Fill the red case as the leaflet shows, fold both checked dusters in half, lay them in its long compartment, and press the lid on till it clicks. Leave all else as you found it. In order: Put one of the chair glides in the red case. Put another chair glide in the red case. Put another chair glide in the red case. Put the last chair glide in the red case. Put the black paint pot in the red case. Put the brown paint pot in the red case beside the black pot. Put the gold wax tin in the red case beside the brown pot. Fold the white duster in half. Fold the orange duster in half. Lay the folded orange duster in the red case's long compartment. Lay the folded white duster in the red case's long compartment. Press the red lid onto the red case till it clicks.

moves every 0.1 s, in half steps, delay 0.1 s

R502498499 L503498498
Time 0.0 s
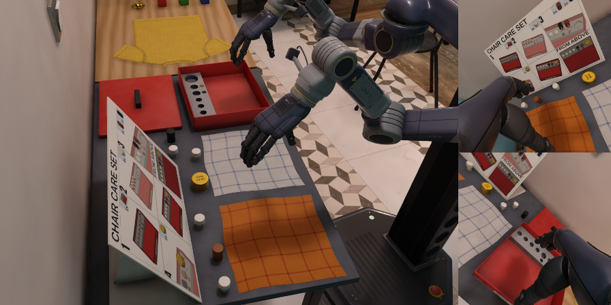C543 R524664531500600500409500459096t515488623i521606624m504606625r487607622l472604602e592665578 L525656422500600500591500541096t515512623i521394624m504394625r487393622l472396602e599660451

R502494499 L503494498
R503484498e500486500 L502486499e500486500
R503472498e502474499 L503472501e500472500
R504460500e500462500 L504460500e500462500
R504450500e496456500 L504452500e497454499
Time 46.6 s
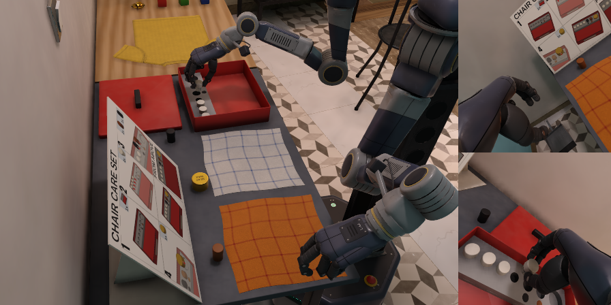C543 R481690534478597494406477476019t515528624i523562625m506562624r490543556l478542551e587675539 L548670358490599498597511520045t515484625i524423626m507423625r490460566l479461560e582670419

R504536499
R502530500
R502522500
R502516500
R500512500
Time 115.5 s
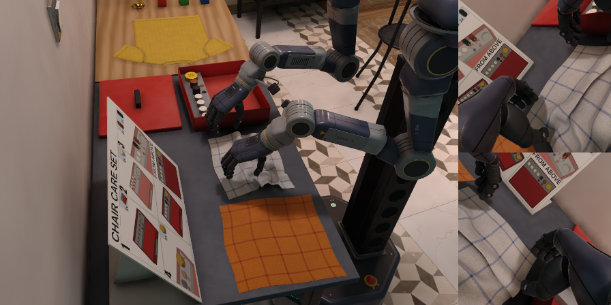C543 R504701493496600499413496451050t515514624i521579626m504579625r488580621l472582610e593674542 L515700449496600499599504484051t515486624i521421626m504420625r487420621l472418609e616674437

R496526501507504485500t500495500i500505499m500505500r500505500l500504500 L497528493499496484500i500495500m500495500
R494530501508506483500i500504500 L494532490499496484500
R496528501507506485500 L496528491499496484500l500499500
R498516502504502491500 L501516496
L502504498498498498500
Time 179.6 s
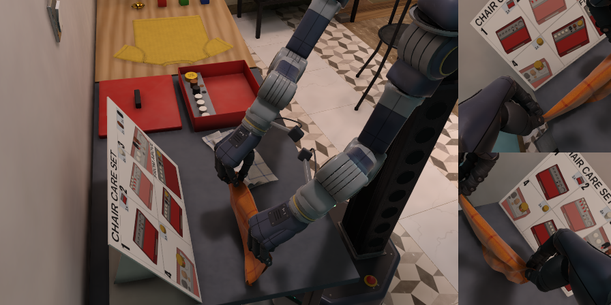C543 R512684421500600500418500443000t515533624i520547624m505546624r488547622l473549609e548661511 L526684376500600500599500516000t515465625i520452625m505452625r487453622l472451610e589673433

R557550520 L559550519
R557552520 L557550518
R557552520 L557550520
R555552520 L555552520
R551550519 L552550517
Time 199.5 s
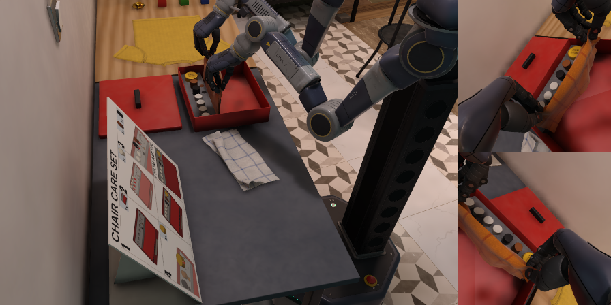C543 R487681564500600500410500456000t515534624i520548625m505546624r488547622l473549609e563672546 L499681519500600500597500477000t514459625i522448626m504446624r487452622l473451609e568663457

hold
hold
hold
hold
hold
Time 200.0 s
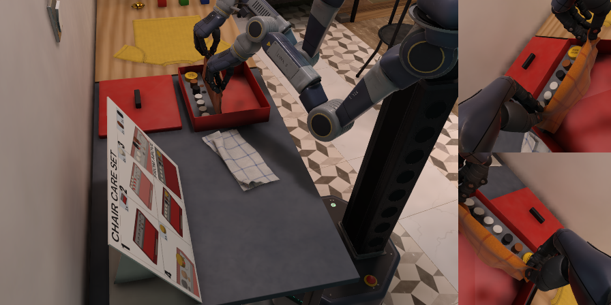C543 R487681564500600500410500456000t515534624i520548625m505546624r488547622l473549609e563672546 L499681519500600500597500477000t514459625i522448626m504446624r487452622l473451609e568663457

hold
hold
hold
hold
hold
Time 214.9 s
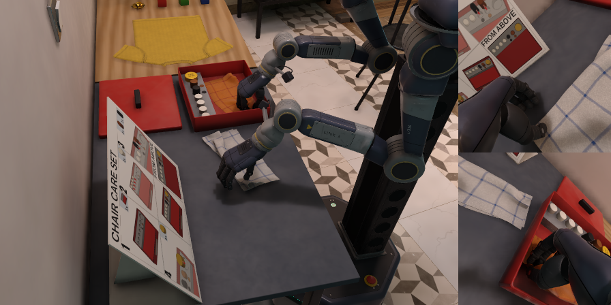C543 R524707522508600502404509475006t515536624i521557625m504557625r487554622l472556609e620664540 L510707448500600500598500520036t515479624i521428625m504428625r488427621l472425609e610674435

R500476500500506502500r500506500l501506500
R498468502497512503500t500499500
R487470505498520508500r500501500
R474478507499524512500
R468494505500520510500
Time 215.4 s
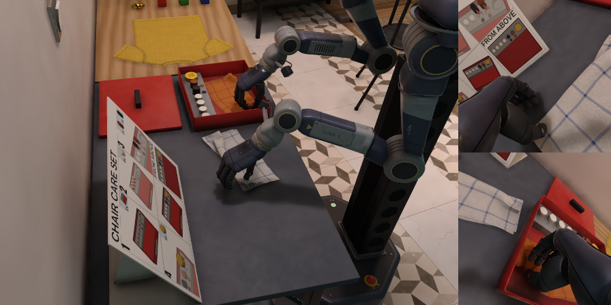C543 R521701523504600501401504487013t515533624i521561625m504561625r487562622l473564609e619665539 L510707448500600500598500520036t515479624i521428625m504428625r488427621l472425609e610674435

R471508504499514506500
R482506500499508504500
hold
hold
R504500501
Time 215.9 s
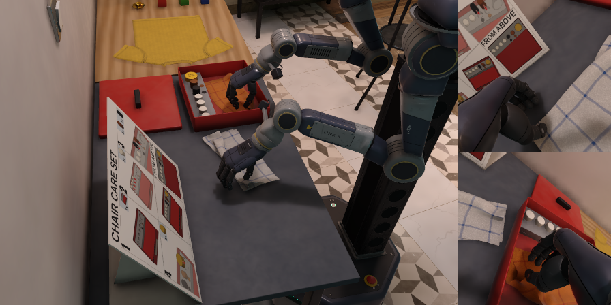C543 R515701523500600500400500496013t515533624i521561625m504561625r487562622l473564609e616666538 L510707448500600500598500520036t515479624i521428625m504428625r488427621l472425609e610674435

R500500502500500498500t500503500i500497500m500496500r500496500l500496500
R485498501499500494500m500495500r500495500l500495500
R471498500500500490500t500503500i500496500r500495500l500495500
R469504500t500503500i500496500m500495500r500495500l500495500
R478512499500500498500t500503500i500496500m500495500r500495500l500495500
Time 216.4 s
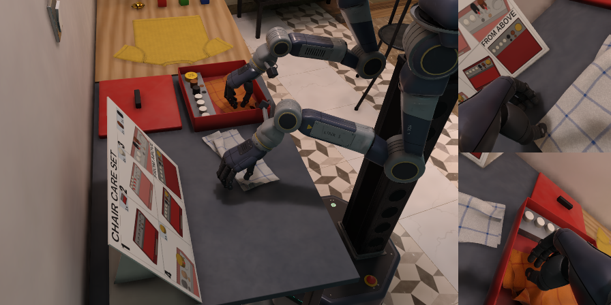C543 R511701523505600500400505496006t515536624i521558625m504556625r487557622l473559609e608670539 L510707448500600500598500520036t515479624i521428625m504428625r488427621l472425609e610674435

R490520500i500496500m500495500r500495500l500495500
R500524500t500503500i500496500l500496500
R506522501t500503500i500496500m500498500
R508516502t500503500
R506510501t500503500i500498500
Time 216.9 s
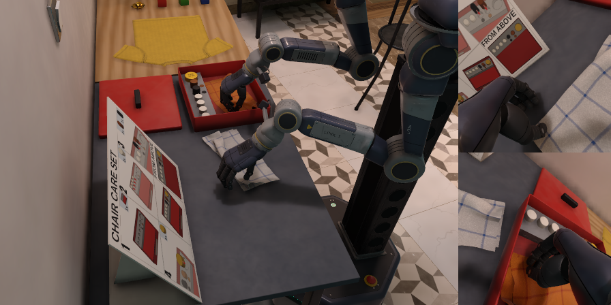C543 R509707523505600500400505496000t515540624i521552625m504551625r487551622l473553609e608670539 L510707448500600500598500520036t515479624i521428625m504428625r488427621l472425609e610674435

Rt500502499m500499499
Rt500507498i499495498m500497499r500496500l500496500
Rt501511496i499493497m500496498
Rm500497499
R502502500
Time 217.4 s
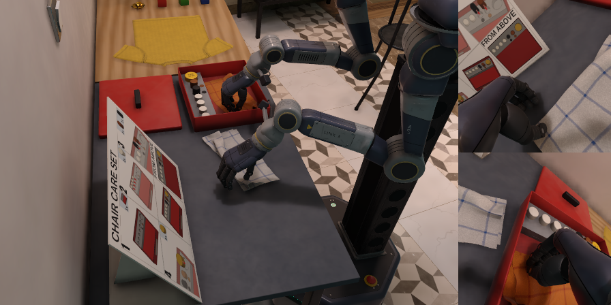C543 R510708523505600501400505496000t515542624i521551625m504549625r487548622l473550609e608670539 L510707448500600500598500520036t515479624i521428625m504428625r488427621l472425609e610674435

R502504500
R502504500
R500504500
R492504498
R484504497
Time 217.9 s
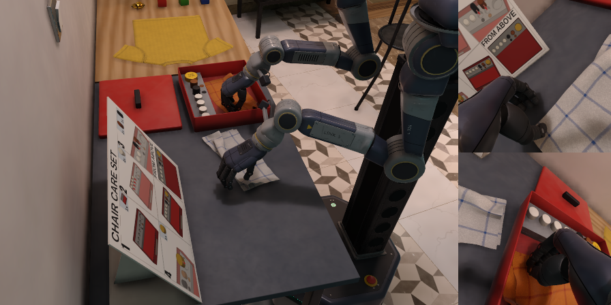C543 R509708523505600500400505496000t515542624i521550625m504548625r487547622l473549609e607670539 L511707448500600500598500520036t515479624i521428625m504428625r488427621l472425609e610674435

R478504495
R475504495
R477504495
R480504496
R490504498
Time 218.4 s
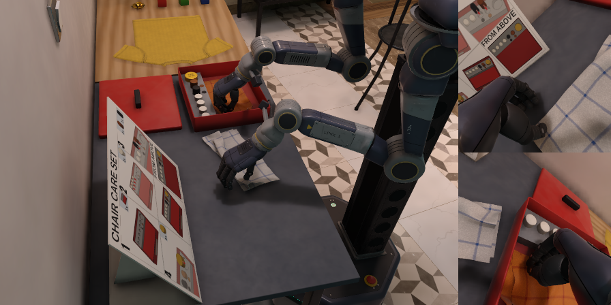C543 R502708522505600501400505496000t514542624i521550625m504548625r487547622l473549609e600672539 L510707448500600500598500520036t515479624i521428625m504428625r488427621l472425609e610674435

R498504500
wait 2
Rt501505498i500499500m500502500r499504501l498503501
R506504499t501488502i501516503m499513502r499516503l495516503
R508504500t501468502i501529503m499537503r498533502l497534501
R510504500t501464501i502539501m501536501r500539499l502539497
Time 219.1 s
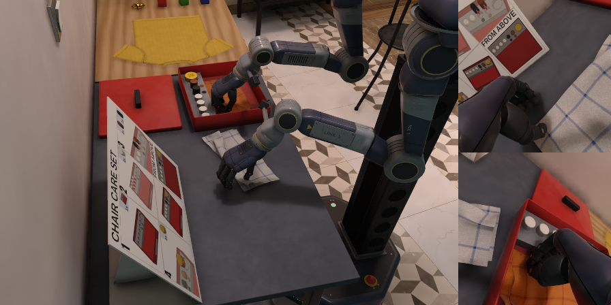C543 R502708522505600500400505496002t515537624i521553625m503555625r486557624l469558612e600672539 L510707448500600500598500520036t515479624i521428625m504428625r488427621l472425609e610674435

R510506500t500471499i499538499m500533500r501527497l503527496
R502508500i498533496m501526498r502513498
R500506500498498498500i498524495m502524497r501505499l501503499
R502504500i499517496m502521497l501502499
R504502499m502517498
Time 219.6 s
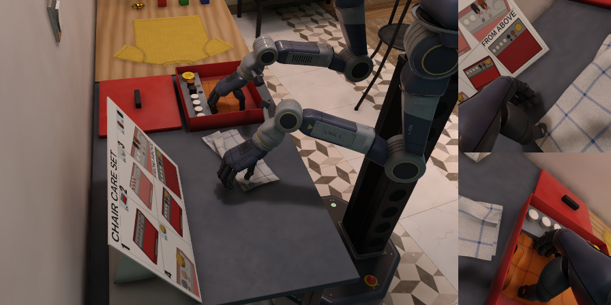C543 R505708522505600500400505496076t515503624i520598623m504591624r487591622l472592608e603672539 L511707448500600500598500520036t515479624i521428625m504428625r488427621l472425609e610674435

R506500499500500500500i500504499
R506500499i500499500m501509500l500499500
R504500499i501492502m500506500
R506500499500498500500i501489503m500502501l500499501
R508500500i501490503m500500502l500499501
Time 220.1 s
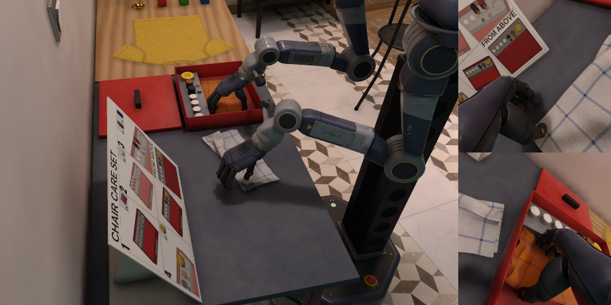C543 R506708522504600500400504496083t515502624i520600623m505601623r487592622l473592608e605671539 L510707448500600500598500520036t515479624i521428625m504428625r488427621l472425609e610674435

R508502500i501493502m500498502
R510506500500500500500i501494501m499496502l500501500
R512508501m499494501
R512508501i500496501m499493501
R512506501m499492501
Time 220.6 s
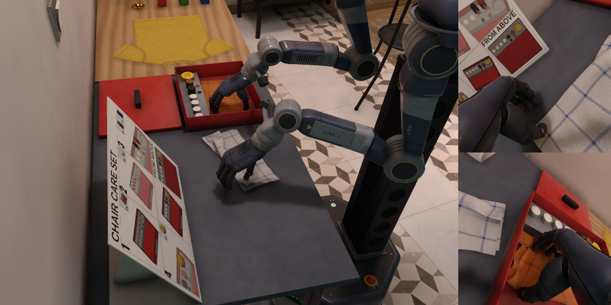C543 R508708522503600500400502495077t515502624i521591625m504598625r487592622l473592608e608670539 L510707448500600500598500521036t515479624i521428625m504428625r488427621l472425609e610674435

R512506503t500502500i500497500m500498501r500498500l500499500
R512506503500500498500t500508501i500495500m500499501r500497500l500498501
R512506501t501515500i500492500m500497500r500497500
R512506501t501514500m500496500r500497500l499500500
R512504501t500507499r500497500l500499500
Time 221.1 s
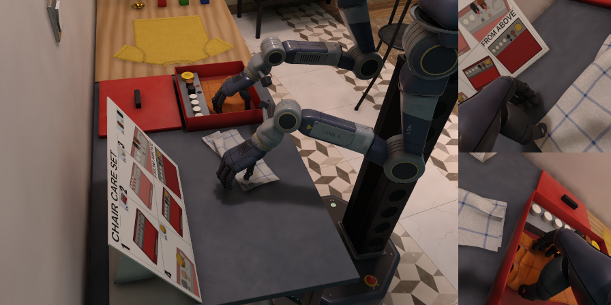C543 R509708522502600500400502495063t515512625i521586626m504595625r487589622l473589609e610669539 L510707448500600500598500520036t515479624i521428625m504428625r488427621l472425609e610674435

R512504501t500502499i500494499m500495500r500493500l500495500
R510504500m500494500r500493500l500494500
R510504500t500499500i500496500r500494500l500494500
Ri500497500m500496500r500496500l500496500
Rr500497500l500497500
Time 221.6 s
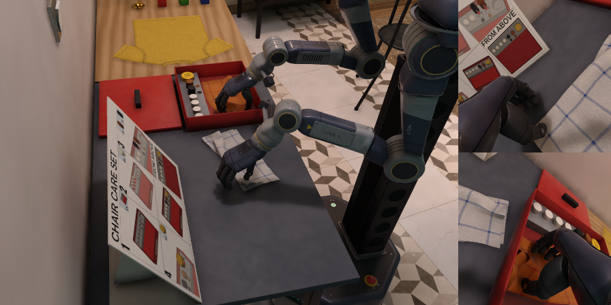C543 R511708522502600500400502496053t516516624i521580625m504588625r487581622l473582609e612668539 L510707448500600500598500520036t515479624i521428625m504428625r488427621l472425609e610674435

hold
Rr500498500
Rl500499500
hold
R502502500t499499500
R502500500
hold
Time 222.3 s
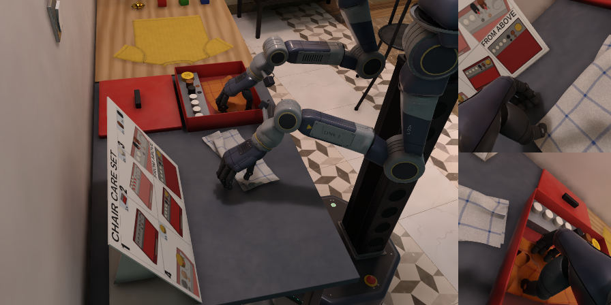C543 R511708522503600500400503495053t515515624i521579625m504586625r487577622l473579609e611669539 L510707448500600500598500520036t515479624i521428625m504428625r488427621l472425609e610674435

R502500500500500500500m500499500
R502498500
hold
R502496500
R502492500r500499500
R502484500
R502472500t500495500i500506500m500499500r500508500l499507500
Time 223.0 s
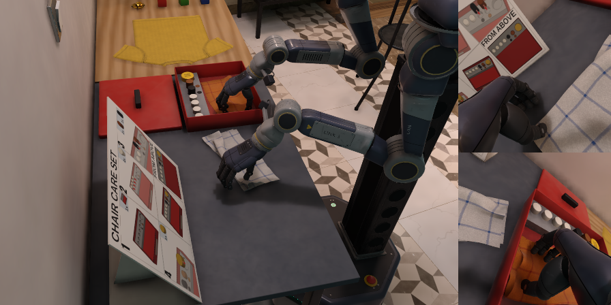C543 R511706522503600500400503496052t515515624i521578625m504586625r487577622l473579609e611669539 L510707448500600500598500520036t515479624i521428625m504428625r488427621l472425609e610674435

R502456498t500488500i500513500m500506500r500515500l500512499
R500438498t500488500
R500430500i500507500
R502434500l500502500
R502452500l500502500
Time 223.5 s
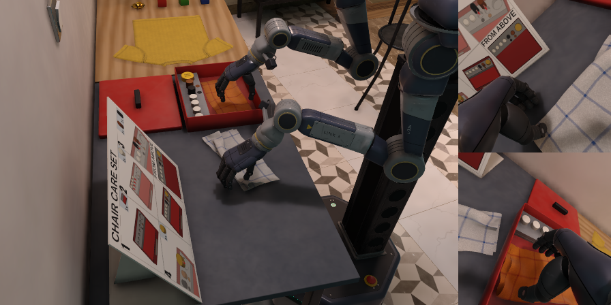C543 R511690522503600500400503496074t515502624i521591625m504591625r487591622l473592608e605671539 L510707448500600500598500520036t515479624i521428625m504428625r488427621l472425609e610674435

R502478500
hold
hold
R487498477500486500500t500505500i500495500m500495500r500497500l500493501
R471498453500472502500t500513500i500487500m500488500r500489500l500484501
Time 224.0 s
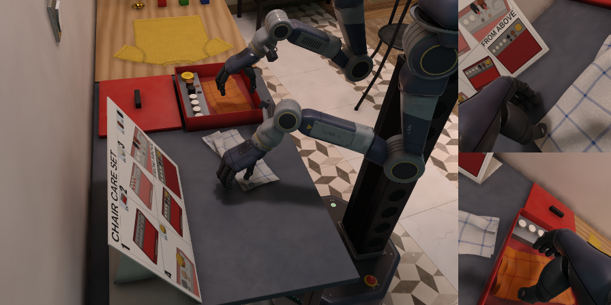C543 R510688520503600500400503491073t515503624i521590625m504591625r487591622l473591608e601672540 L511707448500600500598500520036t515479624i521428625m504428625r488427621l472425609e610674435

R467498446500466502500t500513500i500487500m500488500r500489500l500485501
R467496446500466502500t500512500i500487500m500488500r500489500l499494500
R469496446498466502500t500509500i500495500m500494500l500496500
R469496446498468502500t500502500i500495500m500496500r500495500
R469496446500468502500t500502500m500496500r500495500l500497500
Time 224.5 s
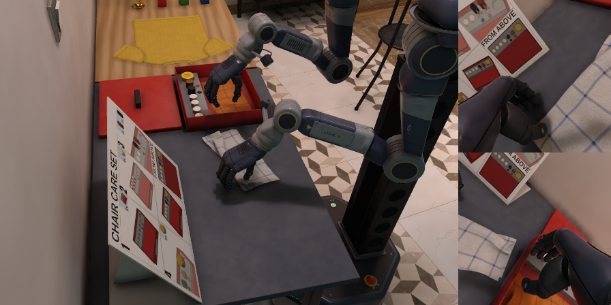C543 R500687505502600500408502460041t515519624i521575625m504576625r487577622l473576609e584675541 L510707448500600500598500520036t515479624i521428625m504428625r488427621l472425609e610674435

R469496446500466502500t500501500i500499500m500500501
R469498446498466502500t501516498i500493499m500497500
R469502446498470502500t500504500i500498500m500499500
R472522447500478502500t501516496i500491498m500494498
R476546452500486502500t500494501i500503501m500499500
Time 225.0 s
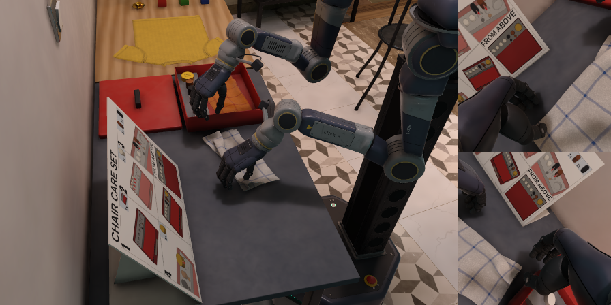C543 R491689490501600501424501435027t515528623i521569625m504572625r487573622l473575609e569674540 L510707448500600500598500520036t515479624i521428625m504428625r488427621l472425609e610674435

R489566467
R499576484498498502500m500502501
R505566495i500502500
R504550499 L502502500
R504536499 L502510500
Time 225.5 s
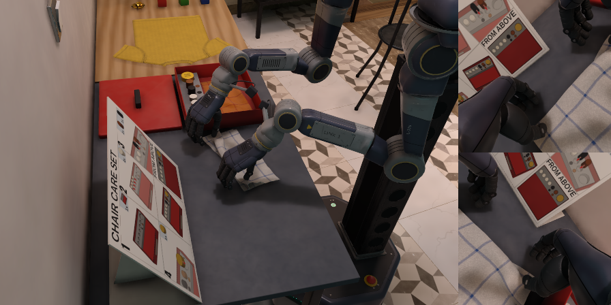C543 R489706485500600500426500433035t515522624i521572625m504572625r487573622l473575609e572674540 L510707448500600500598500520036t515479624i521428625m504428625r488427621l472425609e610674435

R504526501 L502518500
R502514500 L502514500
hold
hold
hold
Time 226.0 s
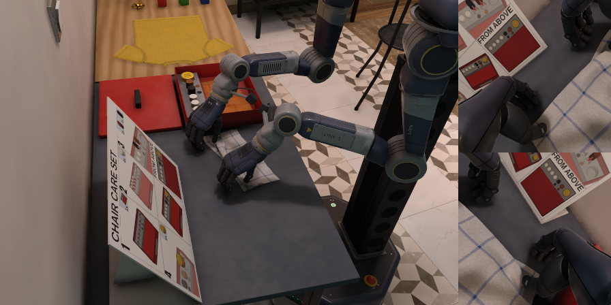C543 R489709485500600500426500433036t515521624i521572625m504572625r487573622l473575609e573674540 L511710448500600500598500520036t515478624i521428625m504428625r488427621l472425609e611674435

Rt500501500i500499500r500498500l500499500 Lm500501500l500501500
Rt500505500i500495500m500495500r500494500l500495500 L502500500t500496500i500505500m500505500r500505500l500505500
R502502500 L504500501
R500502500t500505500i500495500r500494500l500495500 L506500501t500496500i500505500m500505500l500505500
Rt500506500i500495500m500495500r500494500l500495500 L506500501t500496500i500505500m500505500r500505500l500505500
Rt500502499i500495500r500494500l500495500 L506500501t500496500i500505500m500505500l500505500
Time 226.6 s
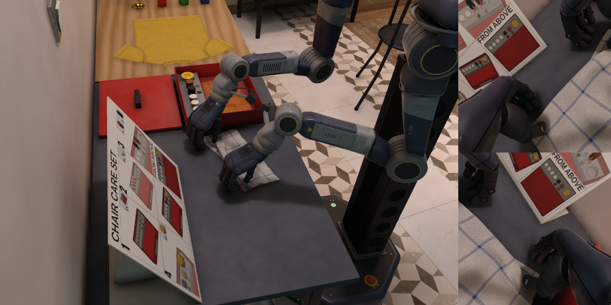C543 R489709485500600500426500433029t515522625i521566625m504566625r487565622l473568609e573674540 L512709448500600500598500521026t515475624i521434625m504434625r488433621l472432609e612674435

Ri500495500m500495500r500494500l500495500 L508500502t500496500i500505500m500505500r500505500l501506500
Rt500501499i500495500m500495500r500494500l500495500 L508500502t500495500i500505500m500505500r500505500l501506500
R500502500i500495500m500495500r500494500l500495500 L508500502t500496500i500505500m500505500r500505500l500506500
Rt500501500i500495500m500495500r500494499l500495500 L508500502t500496500i500505500m500505500r500505500l500505500
Ri500495500m500495500r500494499l500495500 L506500501t500496500i500505500m500505500r500505500l500505500
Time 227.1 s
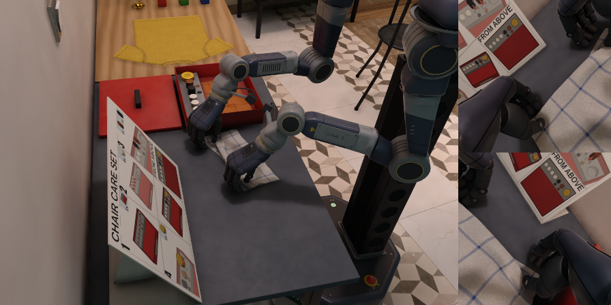C543 R489709485500600500426500433022t515522624i521558626m504559625r487556622l473561609e573674540 L513709448500600500598500521011t515468624i521441625m504442626r488440621l472441609e613674434

R500502500i500495500m500495500r500494500l500495500 L506500501t500496500i500505500m500505500r500505500l500506500
Ri500494500m500495500r500495500l500495500 L506500501t500496500i500505500m500505500r500505500l500506500
Ri500494500m500495500r500495500l500495500 Lt500496500i500506500m500506500r500505500l500506500
Ri500494499m500495500r500496500l500495500 Lt500496500i500506499m500506499r500505500l500505500
Ri500495498m500495500l500495500 L502502500t500495500i500506498m500506499r500505500
